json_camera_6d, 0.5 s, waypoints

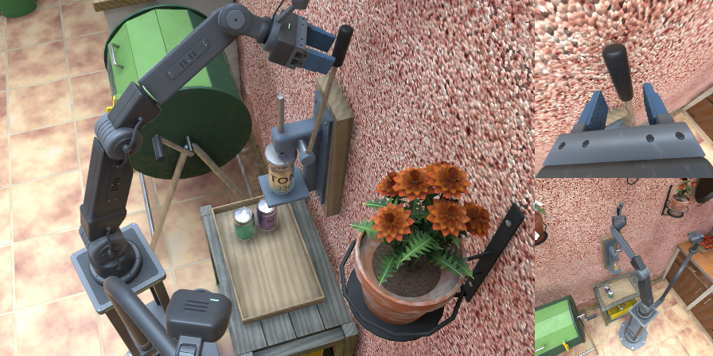R 110 -237 1076, 93 29 23, -9 77 -63, 56. Camera 1593, -2 -58 -81
{"arm": {"position": [0.110, -0.237, 1.076], "rotation": [0.356, -0.566, -0.744, -0.085, 0.773, -0.629], "gripper": 0.056}}

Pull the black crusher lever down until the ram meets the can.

{"arm": {"position": [0.147, -0.240, 1.064], "rotation": [0.303, -0.588, -0.750, -0.033, 0.780, -0.625], "gripper": 0.041}}
